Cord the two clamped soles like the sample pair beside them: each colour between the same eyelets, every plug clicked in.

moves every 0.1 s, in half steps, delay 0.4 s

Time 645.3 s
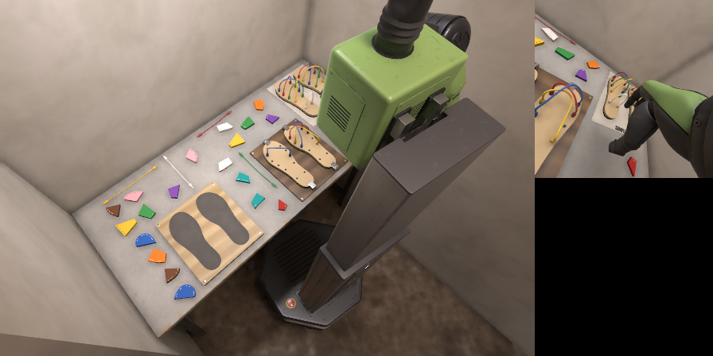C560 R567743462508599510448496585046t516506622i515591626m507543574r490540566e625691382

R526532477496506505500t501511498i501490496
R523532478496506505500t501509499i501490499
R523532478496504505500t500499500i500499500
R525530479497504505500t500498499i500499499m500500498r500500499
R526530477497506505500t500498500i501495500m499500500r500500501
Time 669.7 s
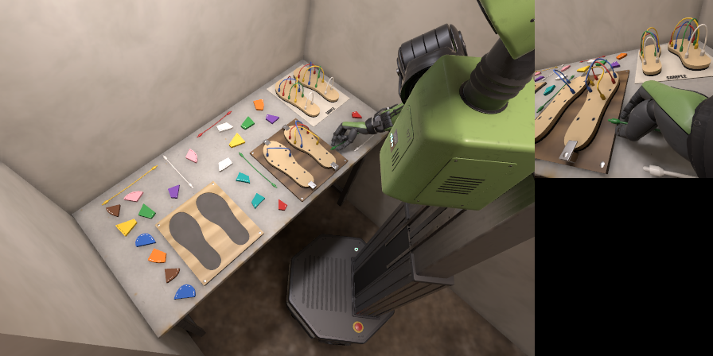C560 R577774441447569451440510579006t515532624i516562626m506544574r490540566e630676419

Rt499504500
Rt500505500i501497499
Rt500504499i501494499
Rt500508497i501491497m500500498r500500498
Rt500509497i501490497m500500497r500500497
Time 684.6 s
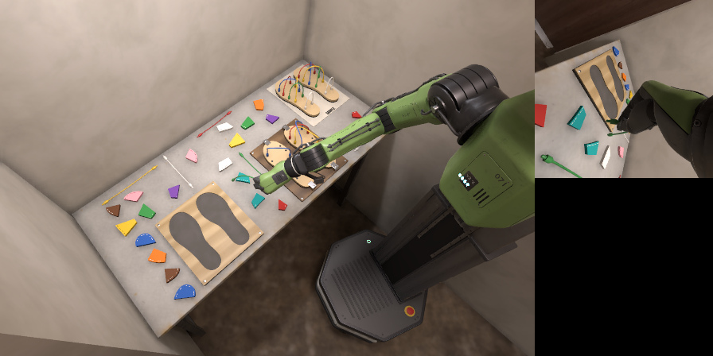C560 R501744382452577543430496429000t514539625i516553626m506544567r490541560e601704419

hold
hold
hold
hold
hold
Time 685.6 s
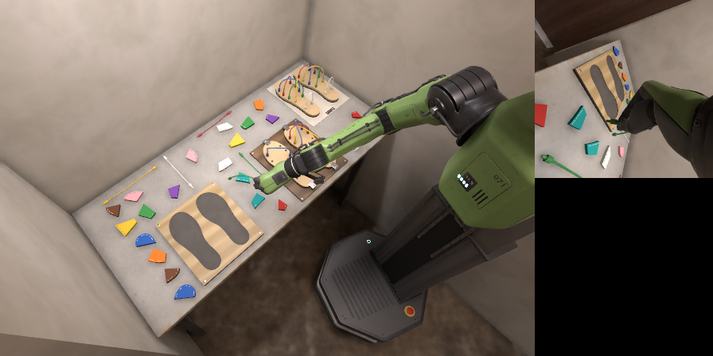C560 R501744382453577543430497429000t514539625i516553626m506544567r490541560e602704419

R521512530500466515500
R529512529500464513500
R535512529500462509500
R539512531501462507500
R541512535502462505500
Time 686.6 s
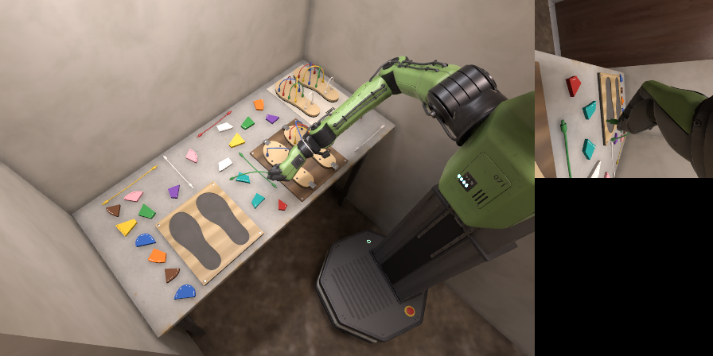C560 R512750394425566509478488403000t514539625i516553626m506544567r490541560e605678445

R553498575503464497500i502490497
R553492580503466499500t502510497i502489497m500500499r500501499
R554484584501468498500i502489496
R553478586500468500500
R553468586498470499500m500500499
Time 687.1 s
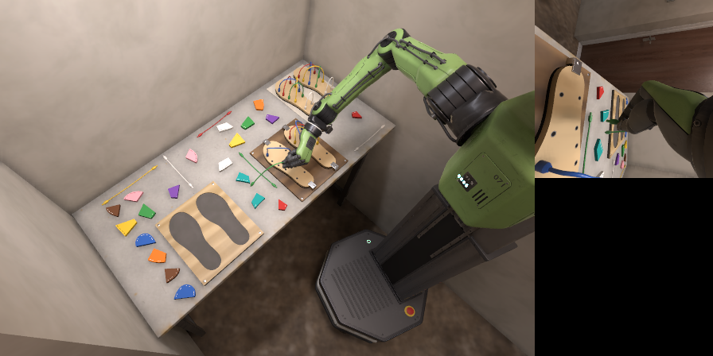C560 R526752409427567485512491401000t514539625i516553626m506544567r490541560e599662452

R554462584497472501500
R553452582495476502500
R551446575495478502500
R545448560495482502500m500500501
R536456545495486502500
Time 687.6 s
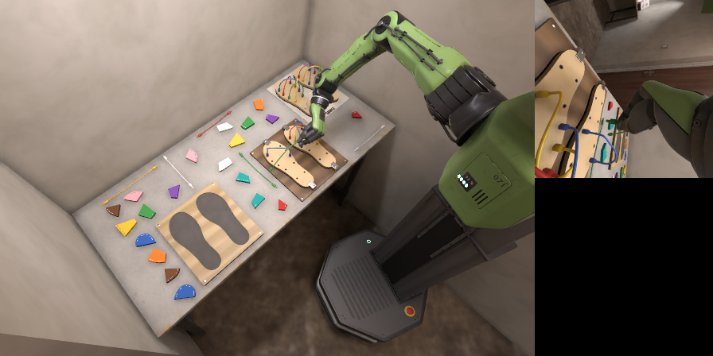C560 R541746432435567464540490409000t514540625i517553626m506544566r490542559e594653455

R524472529495492502500
R515482516496496500500
R506492505497498501500
Rt501508497i501490497m500500499
Ri501491497m500501500
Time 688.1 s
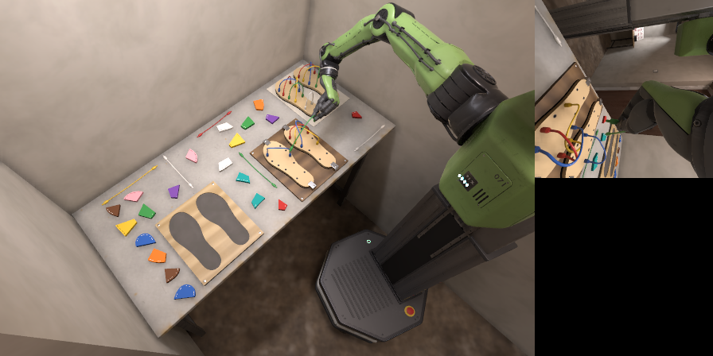C560 R553733448441564450555487418000t514540625i517553626m506544566r490542559e593649455

Rt501507498m500500501r500500501
hold
hold
hold
R500508504499506502500r500499500
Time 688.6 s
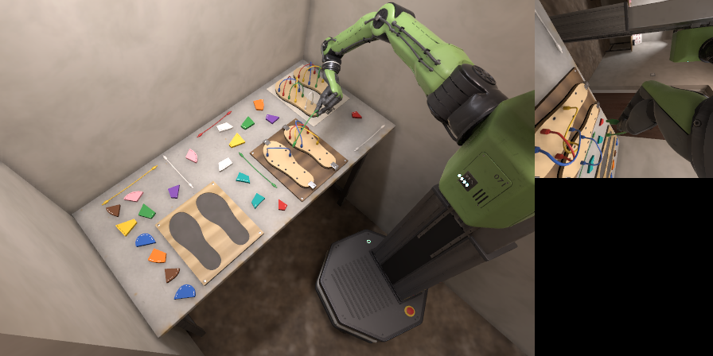C560 R554732449441563449556486419000t514539625i516552626m506544566r490542559e593649455

R500516509499514506500
R501528512498524510500
R503538512498530510500
R506546507498532510500
R505548503495532511500
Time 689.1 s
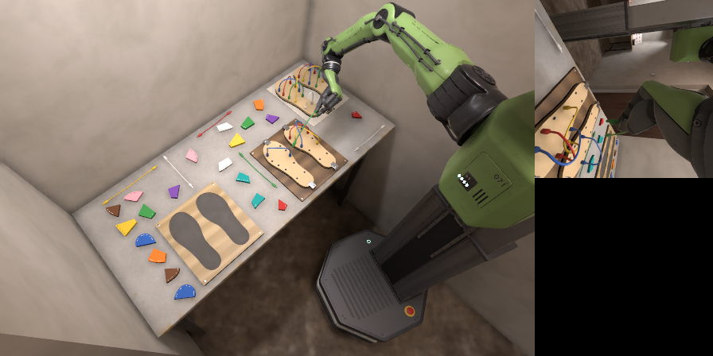C560 R554733450439562450554487417000t514539625i516552626m506544567r490542560e595652455

R504554495493534510500
R504558491492534507500
R504560482493532506500t501509497i501491497
R504558478492528503500t501508497i501492497
R501550483495524502500t502509497i502491497
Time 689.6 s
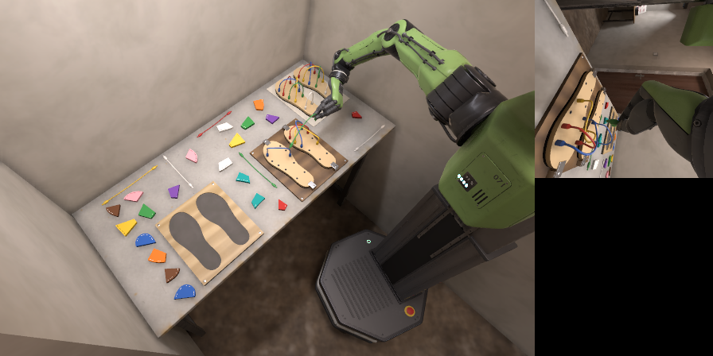C560 R554744452422554467531487406000t514539625i516552626m506544567r490541560e607666451

R500542491497518501500t501508498
R500528496498512499500
R501518498501508498500i501492497
R500510500
R500506500500502500500
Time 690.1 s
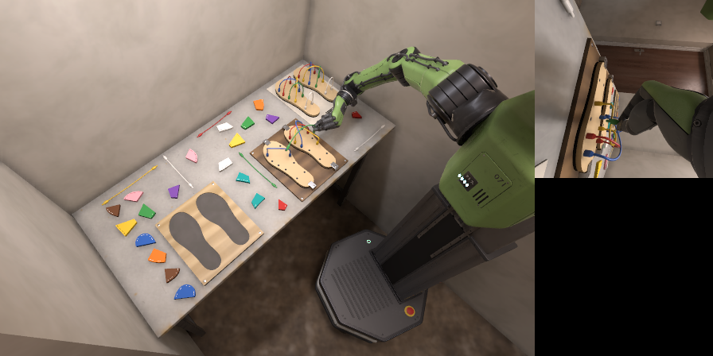C560 R554758449414549486506482402000t514539625i517552626m506544567r490541560e613680443

hold
hold
hold
hold
hold
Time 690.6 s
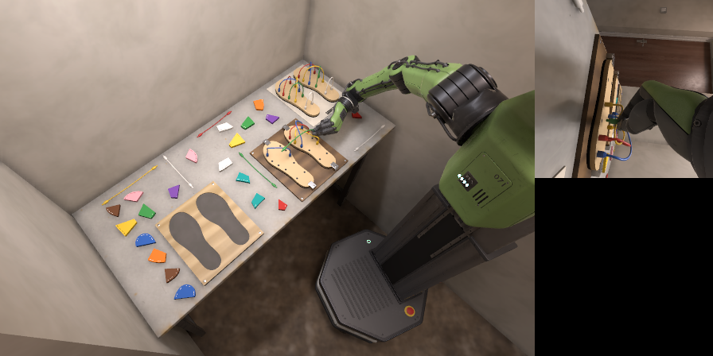C560 R554762449414550490500482402000t514540625i517553626m506544567r490541560e614683441

hold
hold
R500506500500502500500
R499512502502504501500
R500512500502504501500
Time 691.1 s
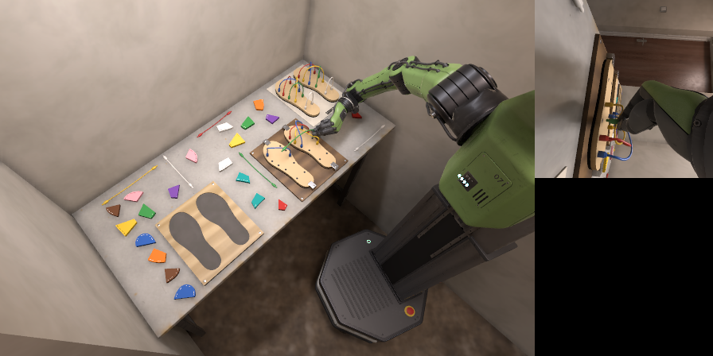C560 R554762449414550490500482402000t514540625i517553626m506544567r490541560e614682441

R500508500500504500500
R500506500
R500504500
R500504500i501490497
R500504500500500500500t502509497i502489496
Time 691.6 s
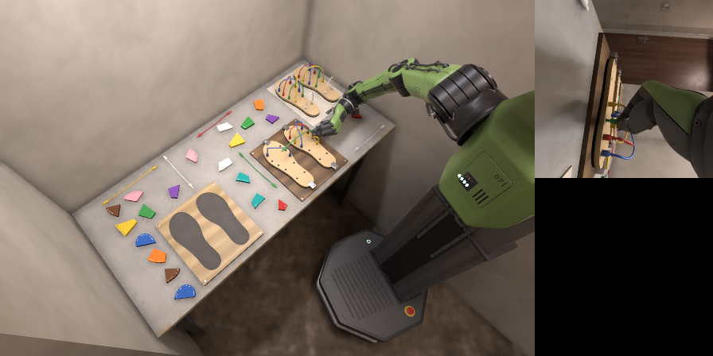C560 R554764449413549494497482402000t514540625i517553626m506544567r490541560e614684440

Rt502510497i502488496m500500499r500501499
Rm500500498
hold
hold
R497498501500498485500
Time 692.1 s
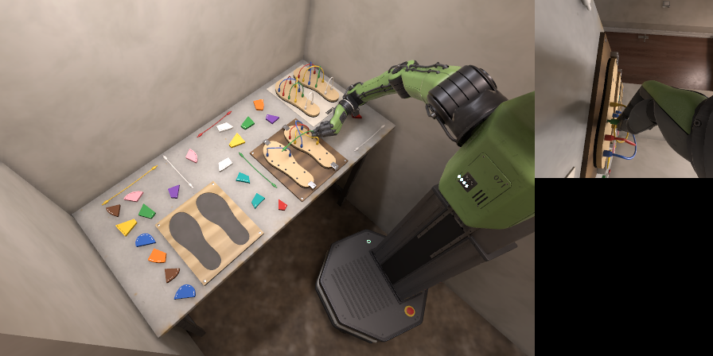C560 R554764449413549494497482402000t514540625i516553626m506544567r490541560e614685440

R495496502503498470500m500500501
R495496502503498464500
R496496500501500465500
R496496498501502465500
R495496497502504463500
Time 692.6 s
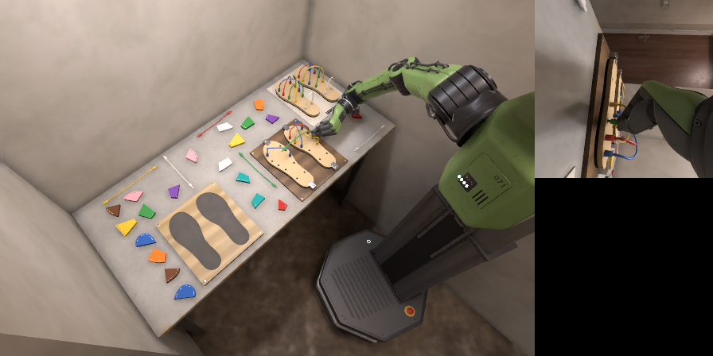C560 R554764449419558493496483401000t513539625i516553626m506544566r490542559e614680443

R495496497502506463500
R496498498499510464500
R496498500498514466500
R496498500497516468500
R496498498497518468500
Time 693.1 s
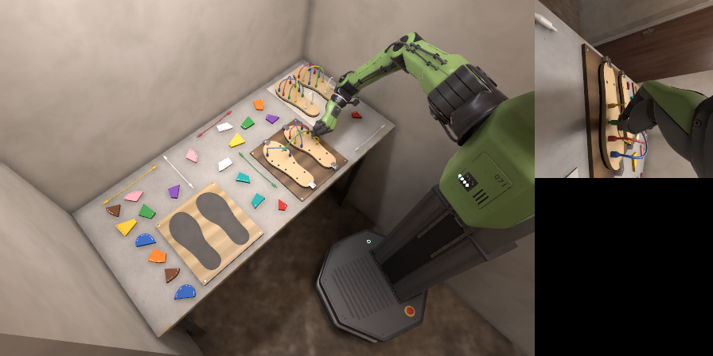C560 R553764449441581496489487401000t514540625i516553626m506544566r490542559e610666451

R496500498496520470500
R496500500496522471500
R496500500497524474500
R498500499496526476500
R500500500495526478500
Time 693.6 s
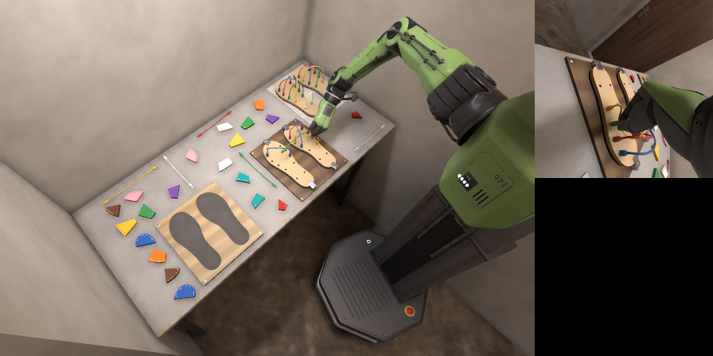C560 R553764449466594501471491405000t513540625i516553626m506544566r490542559e604658454

R500502500495518487500
R502502501498510495500
hold
R503502499
hold
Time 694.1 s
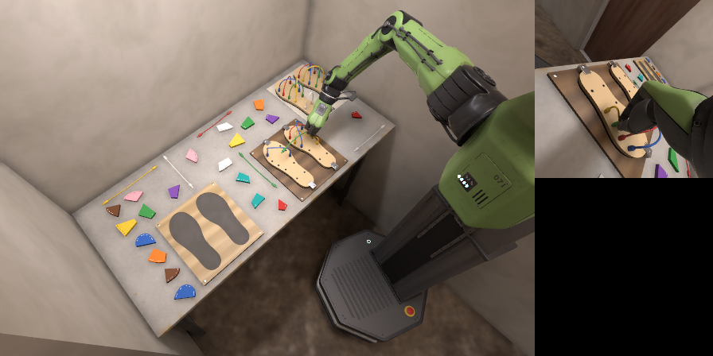C560 R552764449485599502451494413000t513540625i516553626m506544566r490542559e600655455

hold
hold
hold
hold
hold
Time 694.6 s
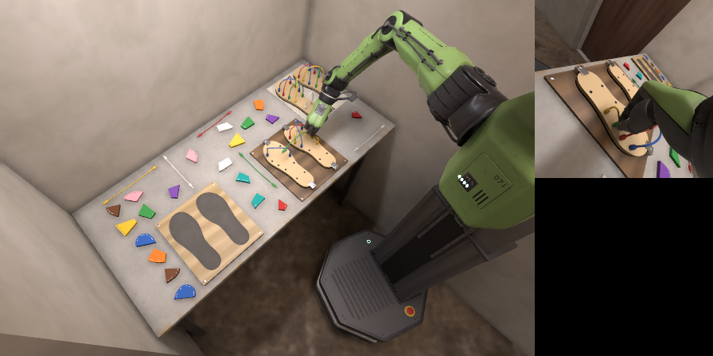C560 R552764449486599502449495414000t513540625i516553626m506544566r490542559e600655455

R504502500
R507504499500498500500
hold
hold
hold
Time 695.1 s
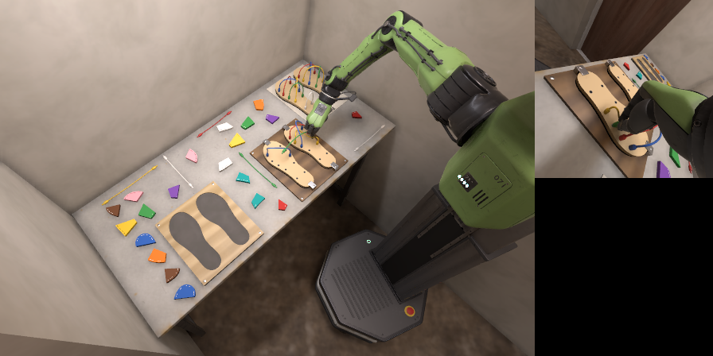C560 R552764449486599502449494414000t513540625i516553626m506544566r490542559e600655455

hold
R504506500500502500500
R504508500500504500500
R504506500
hold
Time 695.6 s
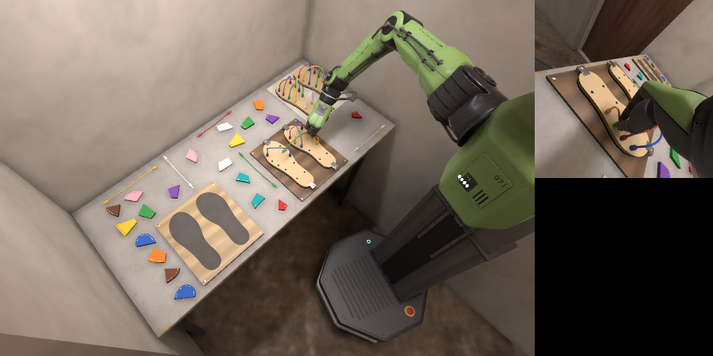C560 R553764449485599502450494414000t513540625i516553626m506544566r490542559e600655455

hold
hold
hold
R504506502501504498500
R504510502501506498500
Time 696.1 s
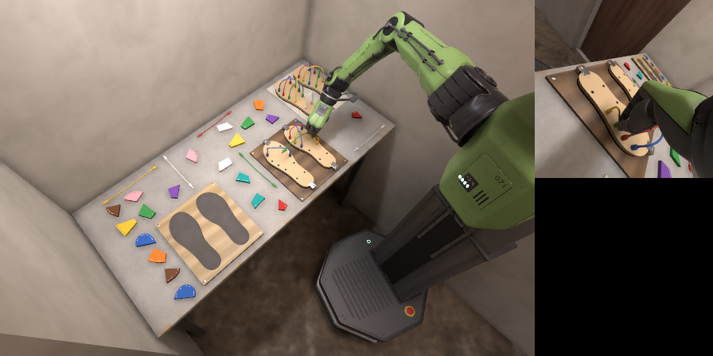C560 R553765449485599502449494414000t513540625i516553626m506544566r490542559e601656455

R502508501500506500500
hold
R504506502
hold
hold
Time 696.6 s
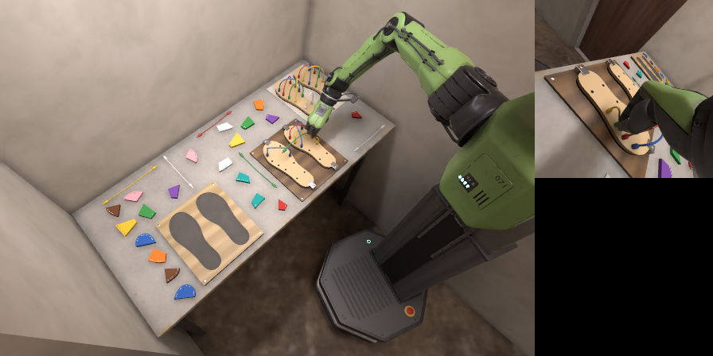C560 R553765449485599503446495416000t512540625i516553626m506544566r490542559e602656454

R504508500
R504508500500502500500
R504508500
hold
hold
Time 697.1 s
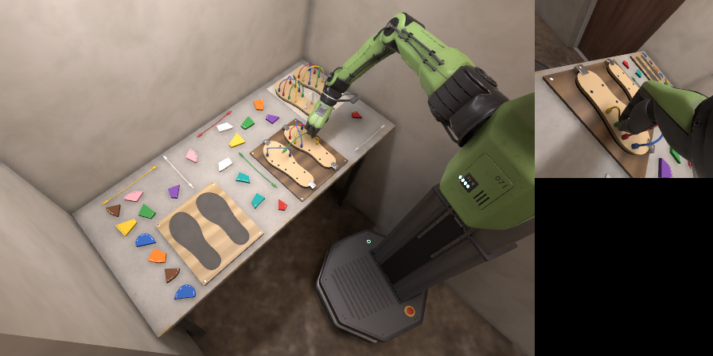C560 R553765449485599503446495416000t512540625i516553626m506544566r490542559e602657454

hold
hold
R504504502501502498500
R504504502501504498500
R501500503498500499500
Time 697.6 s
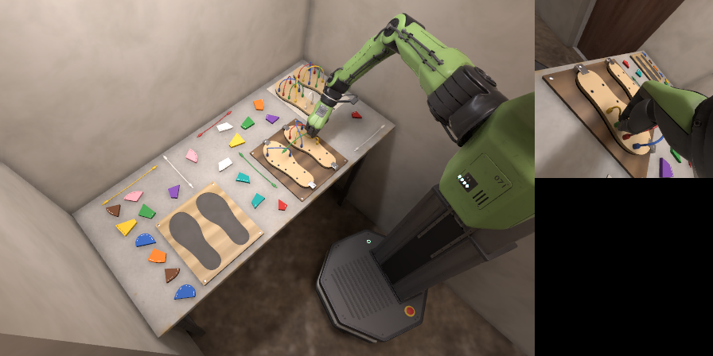C560 R553766449485599503445494416000t512540625i516553626m506544566r490542559e602657454

R498494504498496499500r500500501
Rt503506498i501493498m500500502r500499502
R500496500t503498499i500502499m500500505r500499505
Rt502492499i499508499m500500506r500498506
Rt502492499i499511499m500500506r500499505
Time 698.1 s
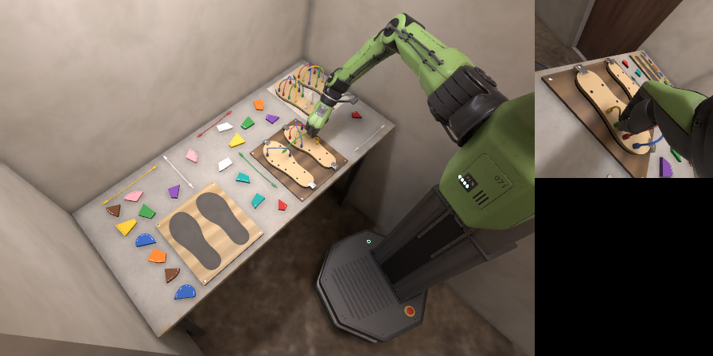C560 R553765449486599502446494416000t513540625i516553626m506544566r490542559e602657454

Rt501493500i499510498
Rt500497500i499508499
hold
hold
hold
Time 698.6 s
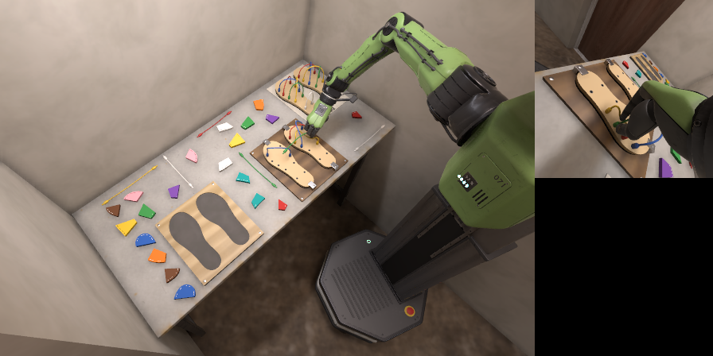C560 R553765449486599502446494416006t515532624i516561625m506544574r490540566e601656455

hold
Ri500500501
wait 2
R500494500498498499500i499499500
R500488500495496497500
R500478500489494495500
R500466500486490491500i500499500
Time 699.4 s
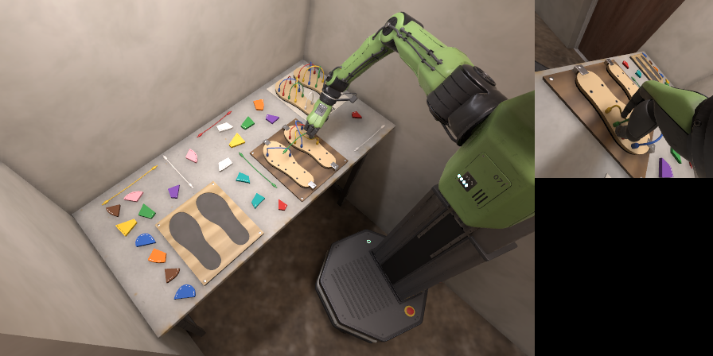C560 R553765449486599502446494416008t515531624i515564625m507544574r490540566e601656454

R499450502480486491500
R499440502476486491500
R500442504476488489500
R501452503482490492500
R502468501487492494500
